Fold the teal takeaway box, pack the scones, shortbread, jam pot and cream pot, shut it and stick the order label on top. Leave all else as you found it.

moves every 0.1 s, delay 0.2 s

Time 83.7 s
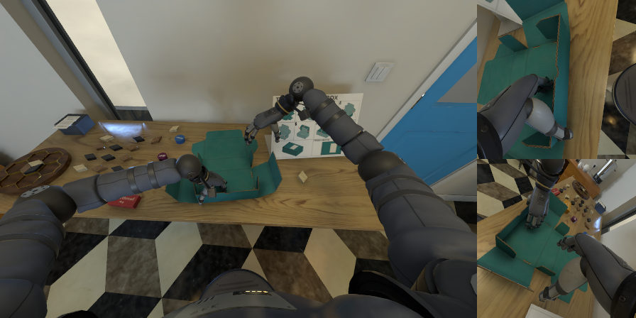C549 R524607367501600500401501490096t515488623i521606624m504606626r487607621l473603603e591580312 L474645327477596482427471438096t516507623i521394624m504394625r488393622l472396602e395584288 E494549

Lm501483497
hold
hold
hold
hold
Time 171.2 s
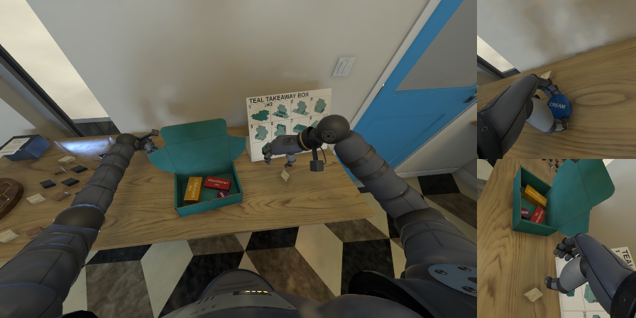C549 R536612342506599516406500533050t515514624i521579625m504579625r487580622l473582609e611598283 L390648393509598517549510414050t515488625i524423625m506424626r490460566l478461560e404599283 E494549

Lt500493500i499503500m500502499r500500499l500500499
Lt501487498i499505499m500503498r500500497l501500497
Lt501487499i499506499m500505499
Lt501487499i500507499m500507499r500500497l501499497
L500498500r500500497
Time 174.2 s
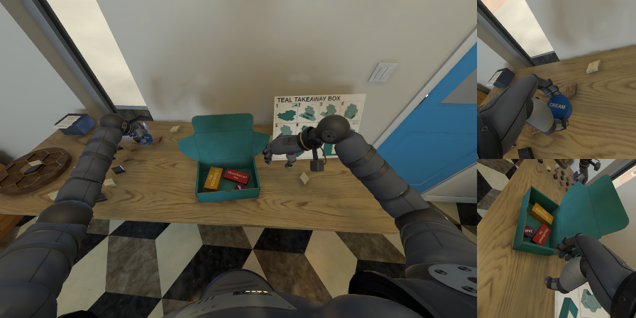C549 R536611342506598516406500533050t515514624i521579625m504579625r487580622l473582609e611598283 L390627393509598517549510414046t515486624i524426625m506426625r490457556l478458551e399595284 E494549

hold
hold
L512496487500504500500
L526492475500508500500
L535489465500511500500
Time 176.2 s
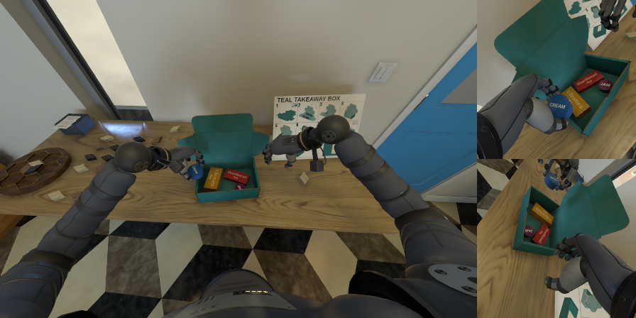C549 R536612342506599516406500533050t515514624i521579625m504579625r487580622l473582609e611598283 L465614335519598502457510410046t516486625i524426625m506426625r490457556l478458551e392607262 E494549

L541527505500523499500
L525536504500514499500
L510541501501507499500
L502541500
L499534500
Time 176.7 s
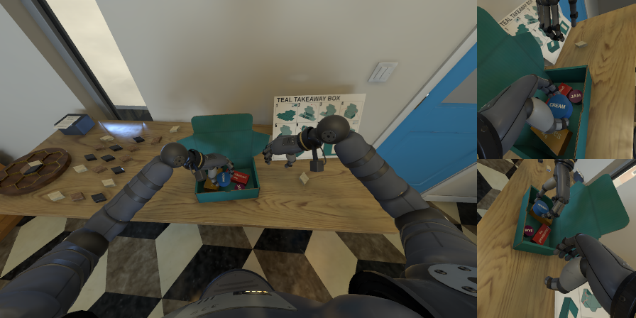C549 R536612342506599516406500533050t515514624i521579625m504579625r487580622l473582609e611598282 L487630336518598493424510436046t516486625i524426625m506426625r490457556l478458551e405610272 E494549

L500525500t500488498
L500520500
L500516500
L500509500
hold
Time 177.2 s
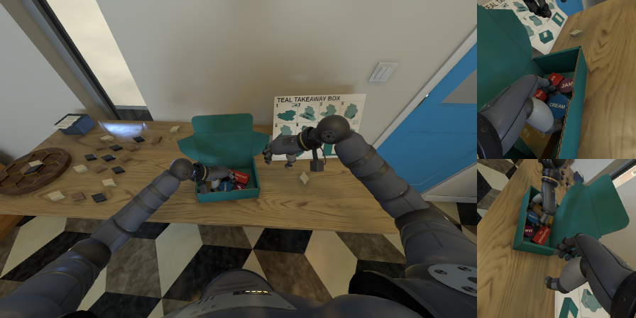C549 R536612342506599516406500533050t515514624i521579625m504579625r487580622l473582609e611598282 L487645336519598494424511436046t515486624i524426625m506426625r490457556l478458551e407615267 E494549

hold
hold
hold
hold
hold
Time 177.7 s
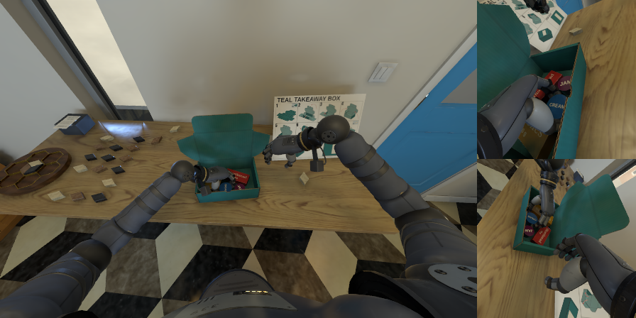C549 R536612342506599516406500533050t515514624i521579625m504579625r487580622l473582609e611598282 L487647336519598494424511436046t515486624i524426625m506426625r490457556l478458551e407615266 E494549

L499499500
hold
hold
hold
Lt500494500i500503500m500503500
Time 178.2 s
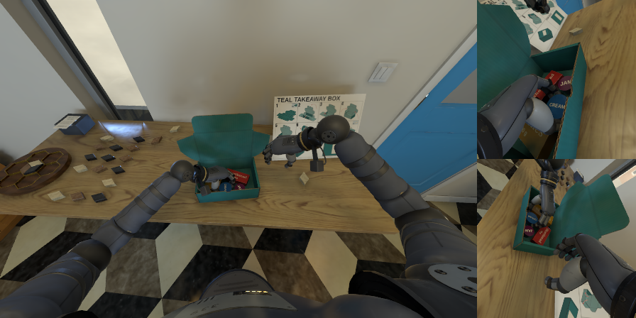C549 R536612342506599516406500533050t515514624i521579625m504579625r487580622l473582609e611598282 L487647336519598494424511436046t515486624i524426625m506426625r490457556l478458551e407615266 E494549

Lt500501500i500501500m500501500
Lt500501500i500499500m500499500
Lt500502500i500497500m500497500
Lt500503500i500496500m500496500
Lt500506500i500491500m500491500r500501502l500501501
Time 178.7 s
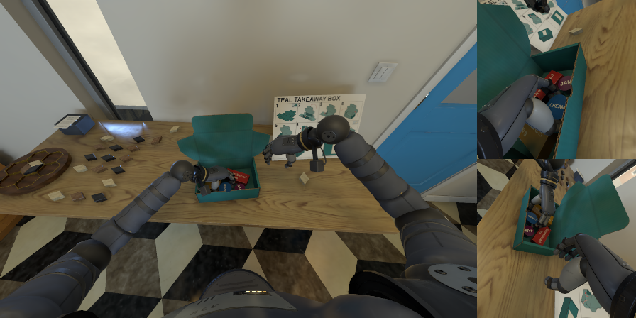C549 R536612342506599516406500533050t515514624i521579625m504579625r487580622l473582609e611598282 L487647336519598494424511436049t515489624i524424626m506425626r490457556l478458551e407615266 E494549

Lt500504500r501504504l501502505
Lt501500500r500501505l500501504
Lt500498500r500501503l501502504
Lr500499504l501501504
L500491499l501501504
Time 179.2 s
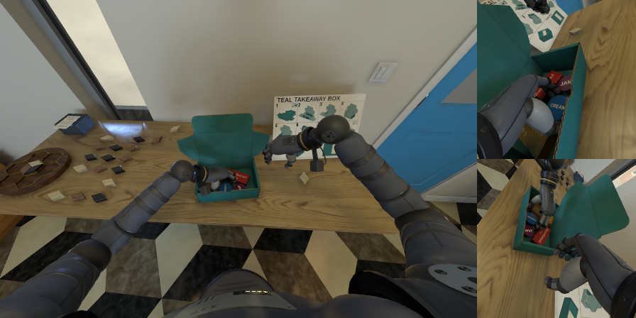C549 R536612342506599516406500533050t515514624i521579625m504579625r487580622l473582609e611598282 L487647336519598494424511436063t515493624i524415626m506415626r490459560l478460555e407615266 E494549

L500476499r500499503
L500461500r500500502
L500452500
L500452500r500501501
L500459500r500501501
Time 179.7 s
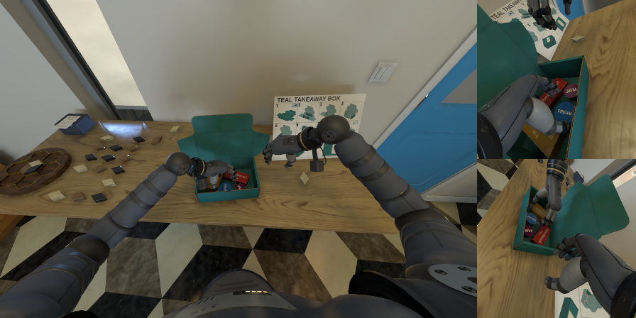C549 R536612342506599516406500533050t515514624i521579625m504579625r487580622l473582609e611598282 L487634336519598494424511436062t515491624i524415626m506415626r490459565l479461559e406613269 E494549

L501472500499500500500
L500488500
L500497500
hold
hold
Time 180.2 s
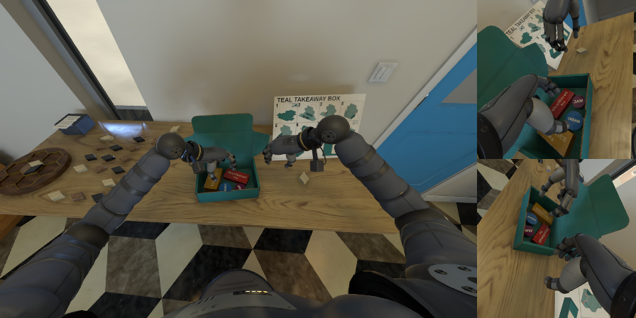C549 R536612342506599516406500533050t515514624i521579625m504579625r487580622l473582609e611598282 L487619336519598494424510436062t515491624i524415626m506415626r490460566l479461559e405607276 E494549

Rt500499500i500502500
Rt500494501i501508502m500505501r500494498l500499500
Rt500484501i502517501m501513501r501474487l502483498
Rt500478500i502518500m502521501r502463468l506463483
Rt500481498i502517498m502521499r502470454l506460461
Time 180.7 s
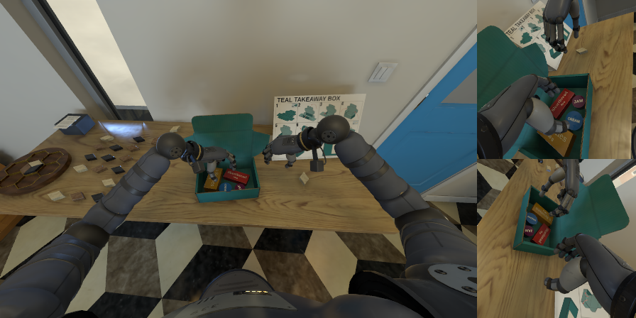C549 R536612342506599516406500533065t515507625i522589627m504585626r488569617l473576609e611598282 L487619336519598494424510436062t515491624i524415626m506415626r490460566l479461559e405607276 E494549

Rr501489463l502478456
Rr501498480l501496473
Rl501501491
Rr500500498l501500498
R501499503503496500500t500507501i500492500m500491500r500500498l500500497 L499492502502497499500t500492500i500508500m500509500
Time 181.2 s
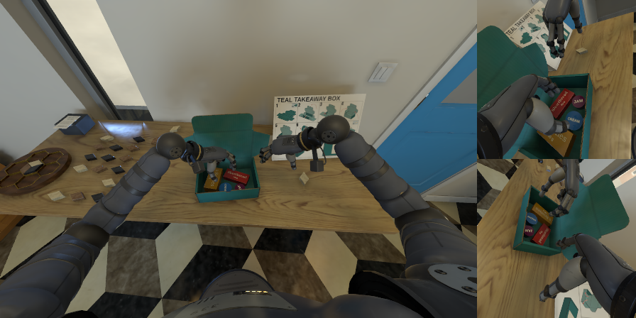C549 R536612342506599516406500533096t515488623i523604625m506606625r490540569l478539563e611598282 L487619336519598494424510436062t515491624i524415626m506415626r490460566l479461559e405607276 E494549

R502499508508489499500t500511501i500489500m500488500 L498479505506490498500t500488500i500511500m500512500
R504498512514482499500t500513501i500489500m500488500r500500499 L496465507509484498500t500489500i500512500m500513500
R505497515518476499500t500512500i500489500m500488500 L496453509512479497500t500490500i500513500m500513500
R506497518519473500500t500511500i500488500m500488500 L496448511514476497500t500490500i500506500m500506500
R507498519519473501500t500512500i500489500m500488500 L496447512514476497500t500492500i500506500m500505500
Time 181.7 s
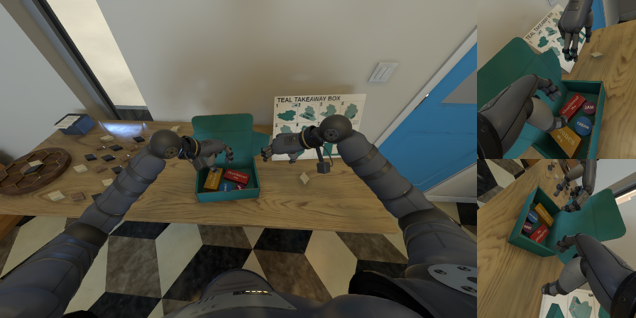C549 R537611347502595532401498513076t515501625i523591625m506593625r490540566l478539560e612597282 L486608339521597507436519425037t515480625i524427626m506429626r490460566l479461559e405607277 E494549

R507498520519473503500t500512500i500489500m500488500 L497448514514476498500t500497499i499504499m500504499
R507498521519473505500t500510500i500495500m500489500 L498450516514476500500t500498500i500503500m500502500
R508499521519473507500t500508500i500495500m500495500 L501459523515476500500i500501500
R508499521519473508500t500502500i500496500m500497500 L505472535516477500500m500499500
R507499520517476508500t500499500i500499500m500499500 L508485540515481499500
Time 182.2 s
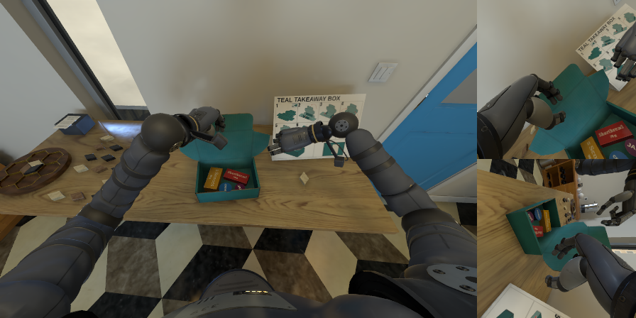C549 R540609359473577558408497462042t515518625i523576626m506574625r490540566l478539560e613597281 L484579349514590542476544414021t515472624i524436625m506436626r490460566l479461559e413601287 E494549

R505499517514480507500t501504499i500497499m500496499r500500499l501500499 L507494536512486499500
R503499511510486504500t500502500i500499500m500499500r500501500l501500500 L504499525507491500500
Rt500505500i500497500m500498500r500500499l500500499 L501500510503496500500
R499499500501499500500t500500501i501500500m500501500r500500501l500501500
Rt500499500m500501500
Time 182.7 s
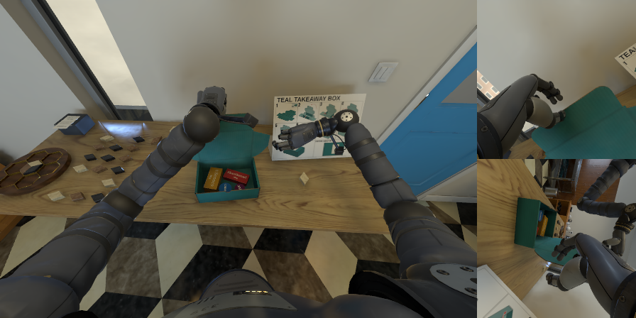C549 R542608367443557559428500431034t515522624i523572625m506571625r490540566l479539559e607600285 L486573366500579561500561421021t515471625i524436626m506435626r490460566l479461559e425598294 E494549

Ri500501500l500500501
L500501501
hold
Rr500500499 L500501501
L500501501
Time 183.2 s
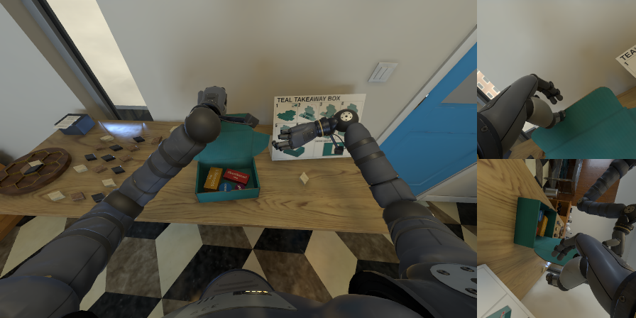C549 R541608367443557559428500431035t515522624i524572625m506572625r490540567l478539560e606600286 L486573366500579561500561421021t515471625i524436626m506435626r490460566l479461559e425598294 E494549

hold
hold
L500512497502500500500
L500523495503500500500
L500522495505500500500
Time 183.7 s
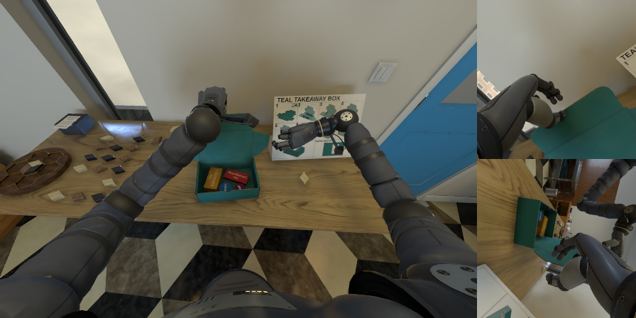C549 R541608367443557559428500431035t515522624i524572625m506572625r490540566l478539560e606600286 L487573366500579562500562421021t515471625i524436626m506435626r490460566l479461559e425598294 E494549

L500516496507500500500
L500510497509500500500
L500505497509501500500
L500502498509500500500
L500502498510500500500
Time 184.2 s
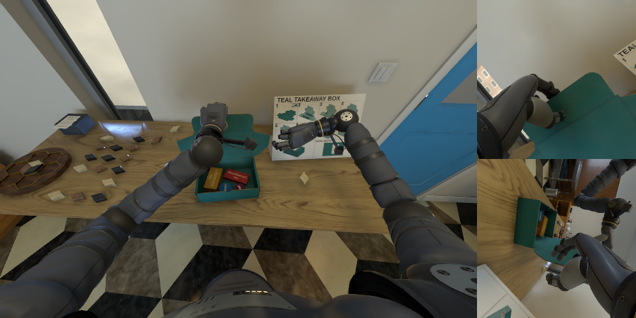C549 R541608367443557559428500431035t515522624i524572625m506572625r490540566l478539560e607600286 L487582365500570571500571430021t515471625i524436626m506435626r490460566l479461559e422606287 E494549

L500503499510500500500e493506491
L500503499510500500500
L500503499510500500500
L500504498510500500500
L500504497509500500500
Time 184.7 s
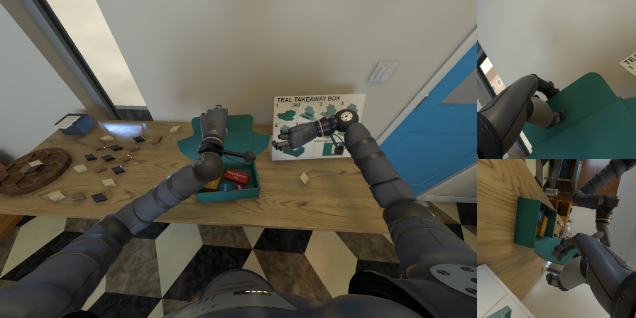C549 R541608367443557559428500431035t515522624i524572625m506572625r490540566l478539560e607600286 L487583364500556583500583444021t515471625i524434626m506435626r490460566l479461559e419610282 E494549

L500504497509500500500i499503499
L501504497510500500500i499504499
L501504496510500500500i499505499
L500504496510500500500t501500500e496504493
L500504496510500500500i499506499
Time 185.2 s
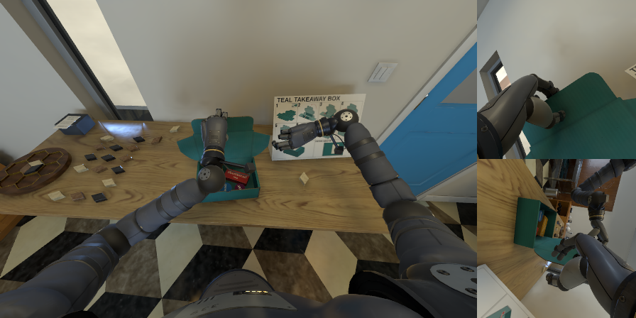C549 R541608367443557559428500431035t515522624i524572625m506572625r490540566l478539560e607600286 L487583362500540592500592460022t514471624i524433626m506435626r490460566l479461559e418614276 E494549

L500504497510500500500
L500505497510500500500i499508498
L500505497510500500500
L500505497510500500500i500509498
L500505498511500500500t502499500i500509498
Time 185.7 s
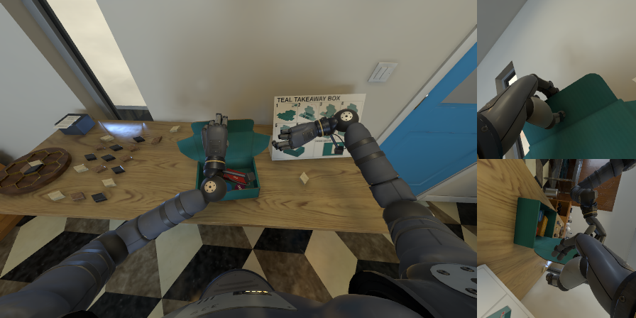C549 R541607367443557559428500431035t515522624i524572625m506572625r490540566l478539560e607600286 L487584360500523597500597477023t514471624i524432626m506435626r490460566l479461559e416617272 E494549

L500505498511500500500i499510498
L501506498510501500500
L501506497510501500500t503498500i498510498
L500506497510500500500i499510497
L500506498510500500500i499510497
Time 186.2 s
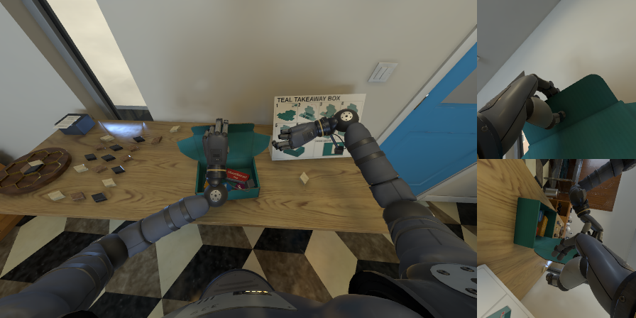C549 R541607367443557559428500431035t515522624i524572625m506572625r490540566l478539560e607600286 L488585358501504600500600496022t514472624i524434626m506435626r490460566l479461559e416618271 E494549

L501506498510500500500
L501506498510500500500t503497499i498509497
L500505499510500500500
L500505499509500500500
Lt503496500
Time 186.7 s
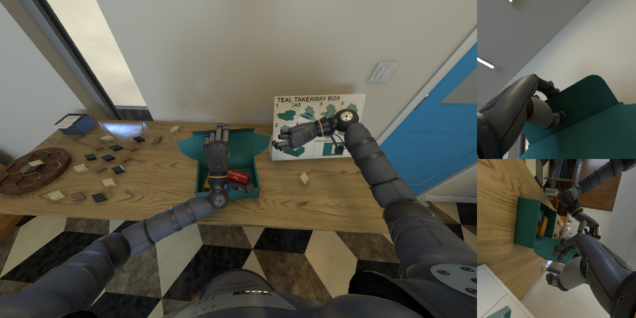C549 R541607367443557559428500431035t515522624i524572625m506572625r490540566l478539560e607600286 L488586355501486599500599514021t514472624i524436625m506435626r490460566l479461559e417618271 E494549

L500502501502500500500t501496499i500502500m500502499
Lt501492498m500504498r500500498l500499499
Lt501490497i499503499m500505498r500500497l501500497
Lt500492498i499507498r500500497l501500497
Lr500500497l501499497
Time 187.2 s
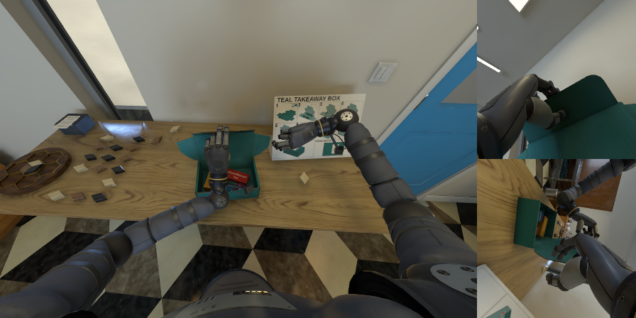C549 R541607367443557559428500431035t515522624i524572625m506572625r490540566l478539560e607600286 L488587354501479598500598521019t515470624i524433625m506438624r490460565l479461558e418617272 E494549

Lt501491498i499510498m500503499r500500497l501500497
Lt501487496i499511497m500504498r500500497l500500498
L500500500t501486496m500504499r500500497l500500498
Lt501486496r500499497l500499498
L500501499
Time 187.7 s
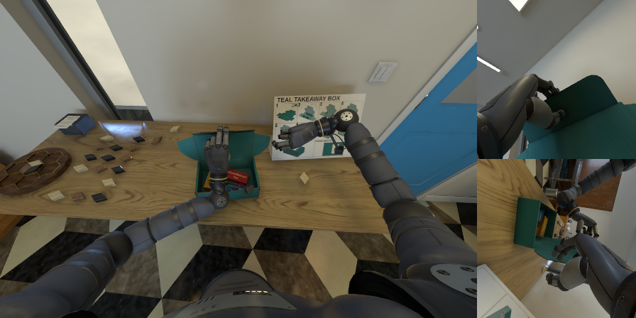C549 R541607367443557559428500431035t515522624i524572625m506572625r490540566l478539560e607600286 L488587355501480598500598520016t515469623i524435625m506441623r491460560l479461554e418617272 E494549

L500502497i498509498m500503499l500499499
L500504495r499499499l500499499
L500506495
L500507496
L500509497499500500500t501494498i499509497m499504498r500499499l500499499
